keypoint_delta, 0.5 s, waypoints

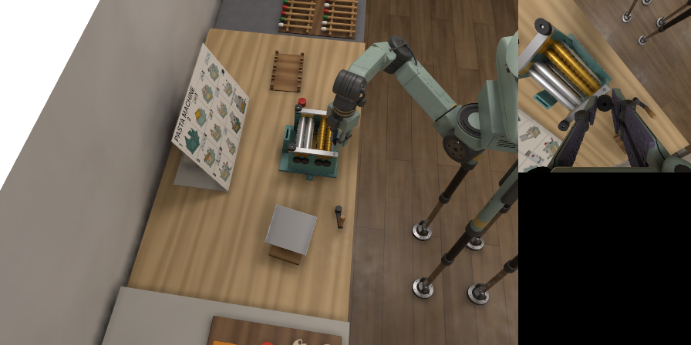R 219 1186 861, 0 100 0, 62 0 -78, 23. Base. Camera 1387, -2 85 53, 100 2 0

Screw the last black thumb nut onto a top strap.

R500517499514500482487500519 B500500500
